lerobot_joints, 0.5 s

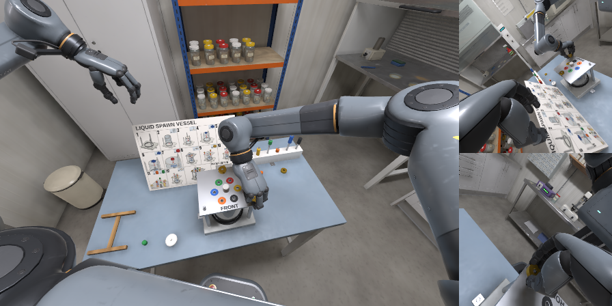R joints 97 30 -104 86 -54 96 29, 377 -19 198, -6 -3 -100, -81 -59 6, 19, tips 16 28 123, 25 63 125, 6 65 125, -13 42 57. L joints 62 95 -58 69 -43 89 102, 524 421 411, 0 0 -100, -33 94 0, 40, tips 16 -18 123, 26 -75 125, 6 -75 125, -13 -40 67. Torso joints 718. Base. Head 10 48. Camera 129 15 671, 66 12 -74, 18 -98 0
{"right_j1.pos": 97.3, "right_j2.pos": 30.2, "right_j3.pos": -104.4, "right_j4.pos": 86.3, "right_j5.pos": -54.3, "right_j6.pos": 96.4, "right_j7.pos": 29.0, "right_grip.pos": 20, "right_thumb_x.pos": 16.2, "right_thumb_y.pos": 28.1, "right_thumb_z.pos": 123.1, "right_index_x.pos": 25.0, "right_index_y.pos": 63.1, "right_index_z.pos": 124.7, "right_middle_x.pos": 5.6, "right_middle_y.pos": 64.7, "right_middle_z.pos": 124.7, "right_ring_x.pos": -13.5, "right_ring_y.pos": 41.9, "right_ring_z.pos": 56.9, "left_j1.pos": 62.2, "left_j2.pos": 95.3, "left_j3.pos": -57.6, "left_j4.pos": 69.5, "left_j5.pos": -43.4, "left_j6.pos": 88.5, "left_j7.pos": 101.8, "left_grip.pos": 42, "left_thumb_x.pos": 16.5, "left_thumb_y.pos": -18.4, "left_thumb_z.pos": 123.4, "left_index_x.pos": 26.1, "left_index_y.pos": -74.7, "left_index_z.pos": 124.7, "left_middle_x.pos": 5.6, "left_middle_y.pos": -74.8, "left_middle_z.pos": 124.9, "left_ring_x.pos": -13.1, "left_ring_y.pos": -40.4, "left_ring_z.pos": 66.5, "t1.pos": 717.7, "forward.pos": 0.0, "left.pos": 0.0, "turn_left.pos": 0.0, "pan.pos": 10.3, "tilt.pos": 48.0}

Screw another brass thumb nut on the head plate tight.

{"right_j1.pos": 89.1, "right_j2.pos": 50.3, "right_j3.pos": -103.0, "right_j4.pos": 98.1, "right_j5.pos": -40.3, "right_j6.pos": 68.8, "right_j7.pos": 70.3, "right_grip.pos": 5, "right_thumb_x.pos": 20.6, "right_thumb_y.pos": 58.9, "right_thumb_z.pos": 110.7, "right_index_x.pos": 24.1, "right_index_y.pos": 46.2, "right_index_z.pos": 118.7, "right_middle_x.pos": 5.6, "right_middle_y.pos": 48.3, "right_middle_z.pos": 117.5, "right_ring_x.pos": -13.2, "right_ring_y.pos": 41.1, "right_ring_z.pos": 57.3, "left_j1.pos": 62.1, "left_j2.pos": 95.5, "left_j3.pos": -57.6, "left_j4.pos": 69.6, "left_j5.pos": -43.3, "left_j6.pos": 88.5, "left_j7.pos": 101.7, "left_grip.pos": 42, "left_thumb_x.pos": 16.6, "left_thumb_y.pos": -17.6, "left_thumb_z.pos": 123.2, "left_index_x.pos": 25.9, "left_index_y.pos": -74.9, "left_index_z.pos": 124.7, "left_middle_x.pos": 5.6, "left_middle_y.pos": -74.8, "left_middle_z.pos": 124.9, "left_ring_x.pos": -13.3, "left_ring_y.pos": -40.4, "left_ring_z.pos": 66.6, "t1.pos": 717.6, "forward.pos": -0.1, "left.pos": 0.0, "turn_left.pos": 0.0, "pan.pos": 10.2, "tilt.pos": 48.1}
